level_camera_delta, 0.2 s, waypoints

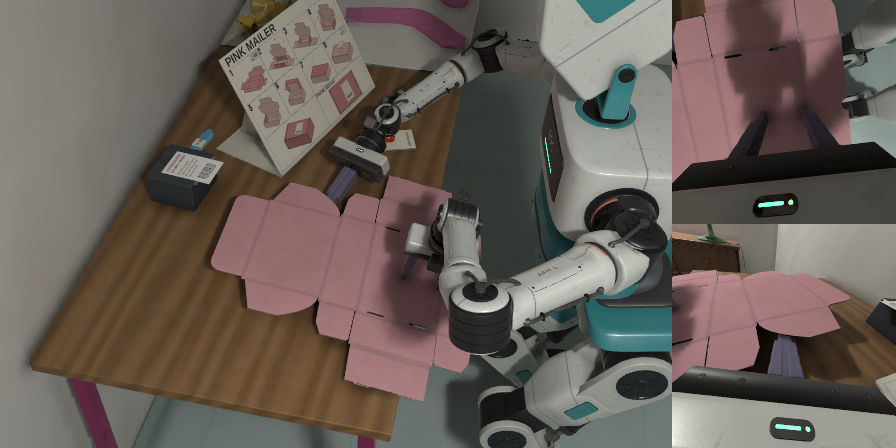R -24 1226 1289, -54 35 -77, -82 0 57, 0. L 175 1230 1095, -14 94 31, 96 20 -19, 62. Base. Camera 1247, 0 70 71, 100 0 0

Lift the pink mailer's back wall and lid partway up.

R493496463491493505501 L498509501500500499500 B500500500
